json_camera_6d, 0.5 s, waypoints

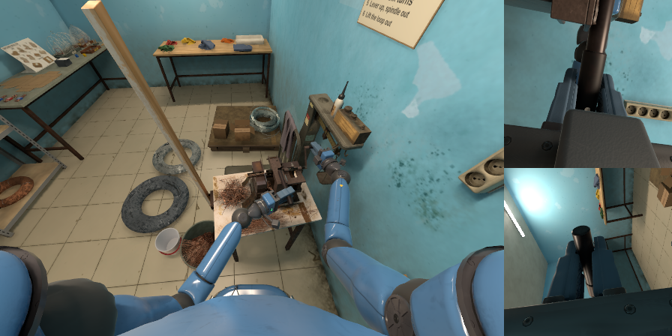R 315 -112 873, -29 -71 65, 1 67 74, 15. L 156 101 701, 87 -38 31, 0 -63 -77, 25. Base. Head 0 50. Camera 907, 0 -64 -77
{"right": {"position": [0.315, -0.112, 0.873], "rotation": [0.958, -0.217, 0.187, 0.009, 0.675, 0.738], "gripper": 0.015}, "left": {"position": [0.156, 0.101, 0.701], "rotation": [-0.494, -0.672, 0.551, 0.000, -0.634, -0.773], "gripper": 0.025}, "base": [0.000, 0.000, 0.000], "head": [-0.001, 0.878]}

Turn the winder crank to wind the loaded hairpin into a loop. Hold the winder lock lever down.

{"right": {"position": [0.334, -0.070, 0.745], "rotation": [0.959, -0.214, 0.187, 0.007, 0.676, 0.737], "gripper": 0.000}, "left": {"position": [0.155, 0.103, 0.702], "rotation": [-0.494, -0.672, 0.552, 0.003, -0.636, -0.771], "gripper": 0.016}, "base": [0.000, 0.000, 0.000], "head": [0.000, 0.878]}
